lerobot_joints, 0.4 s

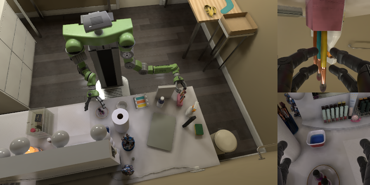R joints -22 -48 65 121 130 98 -97, 473 -126 180, 86 -1 -51, -8 -99 -12, 126, tips 18 -74 147, 18 74 147, -18 74 147, -18 -74 147. L joints 81 8 29 63 119 -97 -140, 405 650 102, 100 0 2, 0 100 -2, 19, tips 18 18 146, 18 -17 146, -18 -18 146, -18 18 146. Torso joints 542. Base. Camera 990 93 1472, -42 11 -90, 18 98 3
{"right_j1.pos": -22.3, "right_j2.pos": -47.8, "right_j3.pos": 65.4, "right_j4.pos": 120.7, "right_j5.pos": 130.4, "right_j6.pos": 98.1, "right_j7.pos": -96.6, "right_grip.pos": 100, "right_thumb_x.pos": 18.4, "right_thumb_y.pos": -73.9, "right_thumb_z.pos": 146.6, "right_index_x.pos": 18.4, "right_index_y.pos": 73.8, "right_index_z.pos": 146.7, "right_middle_x.pos": -18.4, "right_middle_y.pos": 73.8, "right_middle_z.pos": 146.7, "right_ring_x.pos": -18.4, "right_ring_y.pos": -73.8, "right_ring_z.pos": 146.7, "left_j1.pos": 80.8, "left_j2.pos": 7.5, "left_j3.pos": 28.7, "left_j4.pos": 62.7, "left_j5.pos": 119.0, "left_j6.pos": -96.9, "left_j7.pos": -140.5, "left_grip.pos": 15, "left_thumb_x.pos": 18.4, "left_thumb_y.pos": 18.0, "left_thumb_z.pos": 146.4, "left_index_x.pos": 18.4, "left_index_y.pos": -17.5, "left_index_z.pos": 146.3, "left_middle_x.pos": -18.4, "left_middle_y.pos": -17.9, "left_middle_z.pos": 146.4, "left_ring_x.pos": -18.4, "left_ring_y.pos": 17.8, "left_ring_z.pos": 146.4, "t1.pos": 542.5, "forward.pos": 0.0, "left.pos": 0.0, "turn_left.pos": 0.0}

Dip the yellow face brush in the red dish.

{"right_j1.pos": -22.3, "right_j2.pos": -47.8, "right_j3.pos": 65.4, "right_j4.pos": 120.7, "right_j5.pos": 130.3, "right_j6.pos": 98.1, "right_j7.pos": -96.6, "right_grip.pos": 100, "right_thumb_x.pos": 18.4, "right_thumb_y.pos": -73.8, "right_thumb_z.pos": 146.7, "right_index_x.pos": 18.4, "right_index_y.pos": 73.6, "right_index_z.pos": 146.7, "right_middle_x.pos": -18.4, "right_middle_y.pos": 73.6, "right_middle_z.pos": 146.7, "right_ring_x.pos": -18.4, "right_ring_y.pos": -73.6, "right_ring_z.pos": 146.7, "left_j1.pos": 78.7, "left_j2.pos": 8.1, "left_j3.pos": 28.2, "left_j4.pos": 62.3, "left_j5.pos": 117.3, "left_j6.pos": -93.8, "left_j7.pos": -141.8, "left_grip.pos": 16, "left_thumb_x.pos": 18.4, "left_thumb_y.pos": 17.9, "left_thumb_z.pos": 146.3, "left_index_x.pos": 18.4, "left_index_y.pos": -17.8, "left_index_z.pos": 146.4, "left_middle_x.pos": -18.4, "left_middle_y.pos": -18.2, "left_middle_z.pos": 146.5, "left_ring_x.pos": -18.4, "left_ring_y.pos": 18.1, "left_ring_z.pos": 146.5, "t1.pos": 542.5, "forward.pos": -0.1, "left.pos": 0.0, "turn_left.pos": 0.0}
